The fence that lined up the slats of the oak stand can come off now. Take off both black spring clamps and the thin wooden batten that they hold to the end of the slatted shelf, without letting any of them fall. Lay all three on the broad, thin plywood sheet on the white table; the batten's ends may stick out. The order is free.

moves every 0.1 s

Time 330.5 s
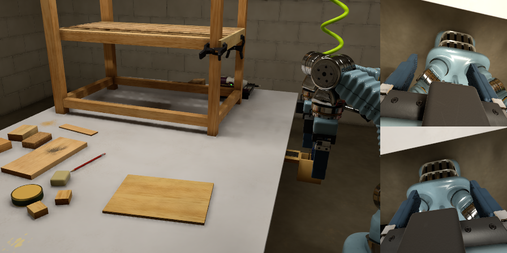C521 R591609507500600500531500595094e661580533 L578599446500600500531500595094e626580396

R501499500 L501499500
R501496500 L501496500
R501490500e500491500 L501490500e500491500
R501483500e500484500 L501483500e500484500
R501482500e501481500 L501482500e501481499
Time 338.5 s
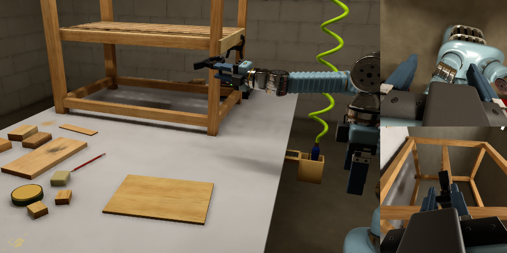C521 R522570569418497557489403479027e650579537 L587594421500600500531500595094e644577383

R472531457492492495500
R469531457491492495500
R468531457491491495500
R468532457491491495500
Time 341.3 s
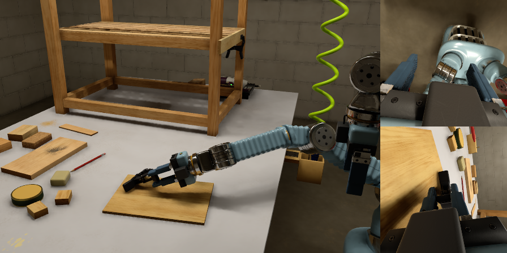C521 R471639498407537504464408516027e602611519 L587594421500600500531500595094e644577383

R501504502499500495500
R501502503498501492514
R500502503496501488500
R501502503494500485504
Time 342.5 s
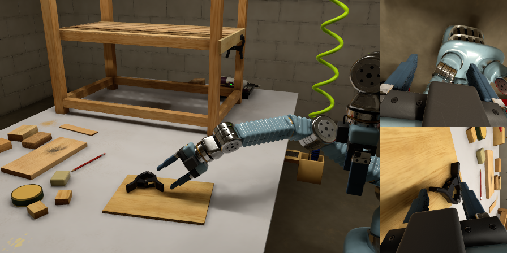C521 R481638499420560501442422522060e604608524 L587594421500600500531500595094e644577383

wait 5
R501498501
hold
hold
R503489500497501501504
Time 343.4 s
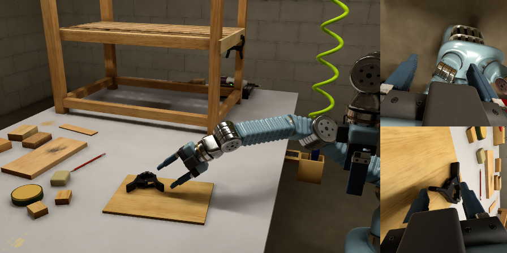C521 R481637499420560500442422523060e604608524 L587594421500600500531500595094e644577383

R505478500493503502510
R509464504487505504500
R512456509482507505500
R518455521476509508500
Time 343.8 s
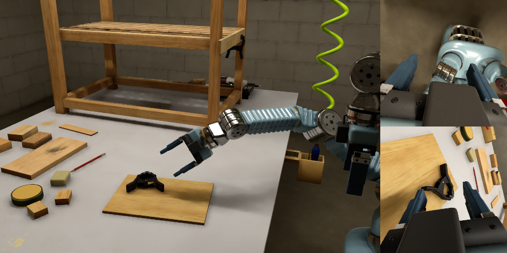C521 R485624501417555496448425541070e608604526 L587594421500600500531500595094e644577383

R522460531472510509500
R525465541468511510500
R526467543467512510503e541479537 L501498501
R527467544466512510500e542481531
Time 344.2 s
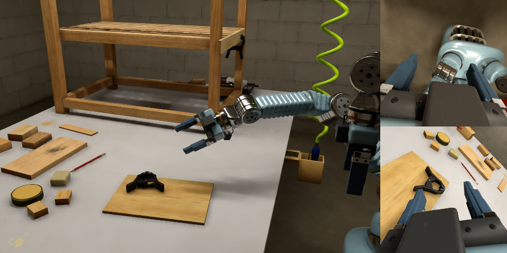C521 R494611516409540489466444576073e623594540 L587594421500600500531500595094e644576383

R527467545466512511500
R527467546466512511500
R527468545467512510500
R527468546467512510500
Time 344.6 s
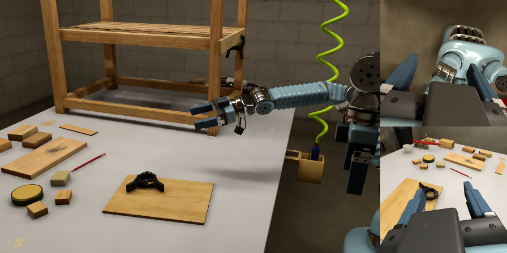C521 R504599533403522490486481597073e639587546 L587594421500600500531500595094e644576383

R527467547467512511500
R527467547467512511500
R527467547467512510503
R527468548467513510500
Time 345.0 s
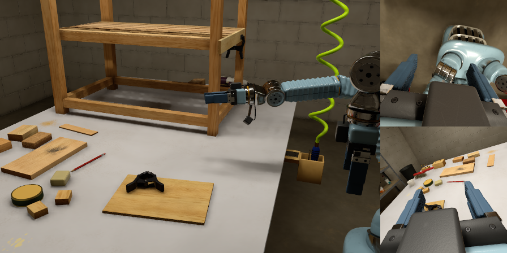C521 R514587552400506500502525597076e651582546 L587594421500600500531500595094e644576383

R527469547467513510500
R528469547467513511500
R529469549467513511500
R528469549467512511500
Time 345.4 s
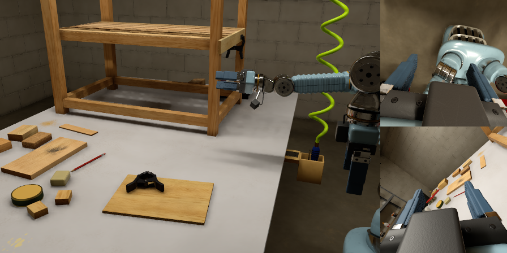C521 R524576570402496517511565575076e660579544 L587594421500600500531500595094e644576383

R528470548468512510500
R527472546469512510500
R526473542471512509503
R522478537475510508500
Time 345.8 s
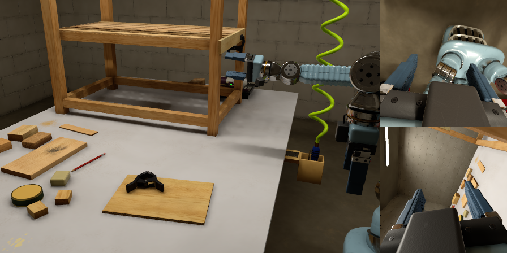C521 R533567586405495532510589545076e664577542 L587594421500600500531500595094e644576383

R519481531478508507500
R516484528481507506500
R515484525483507506500
R513483529483508506500
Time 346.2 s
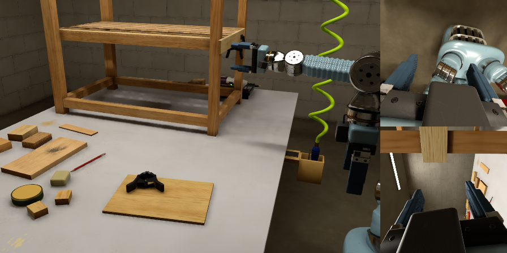C521 R540560598410497543505599516079e662575535 L587594421500600500531500595094e644576383

R509483533482508506500
R496487530487506504500
R484493524493503502500
R479498517
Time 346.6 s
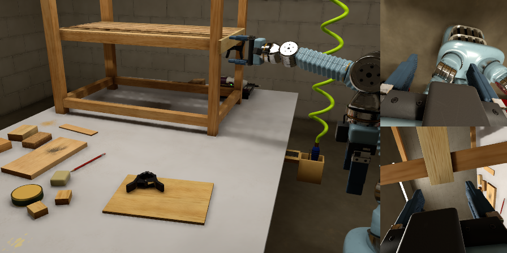C521 R537556609413501549501600500079e650577531 L587594421500600500531500595094e644576383

R483499512
R491498506500501501500
hold
hold
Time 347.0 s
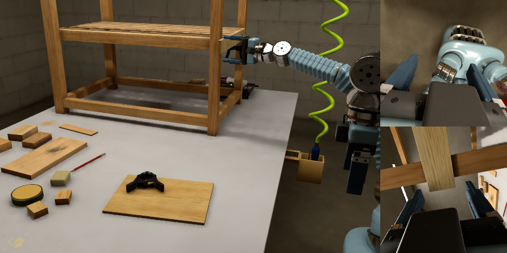C521 R533556611413501549500600499079e642580533 L587594421500600500531500595094e644576383

hold
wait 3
R500498501
R498498502
R497499503
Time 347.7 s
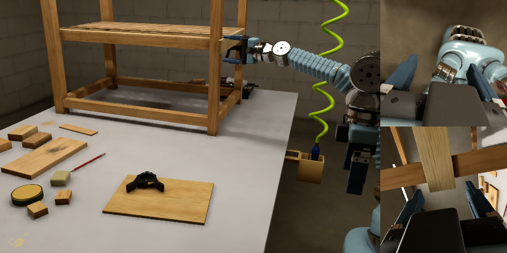C521 R533556611413501549500600499079e642580533 L587594421500600500531500595094e644576383

R496499503
R496498502
R495498503501500500500
R496498503
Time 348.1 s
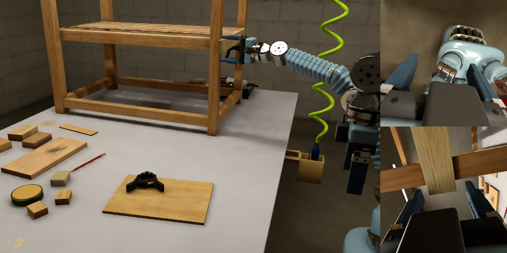C521 R531556613413500549500600500079e639582534 L587594421500600500531500595094e644576383

R496498503
R496498503
R496498503
R497498503
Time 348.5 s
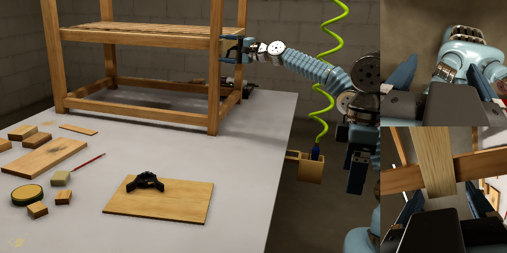C521 R529556614413500550500600500079e636584535 L587594421500600500531500595094e644576383

R496498502
R496498502
R496498503
hold
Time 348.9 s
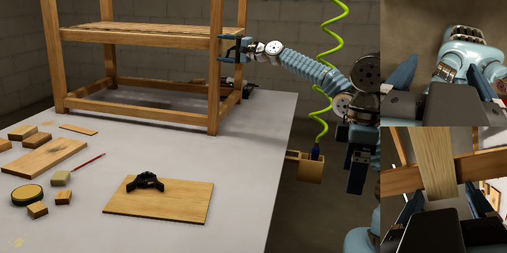C521 R527556615413500549500600500078e633586536 L587594421500600500531500595094e644576383

R501498500500500500460
R501498499500500500460
R501499499500500500460
R501499499500500500460
